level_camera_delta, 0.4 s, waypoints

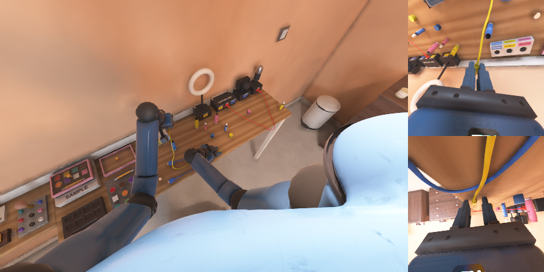R 80 837 421, 63 64 44, -57 0 82, 28. L -172 616 448, 9 91 41, -98 15 -9, 11. Base. Camera 1656, 0 85 53, 100 0 0

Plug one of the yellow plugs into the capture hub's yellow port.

R500500499500500500472 L500500500500500500489 B500500500
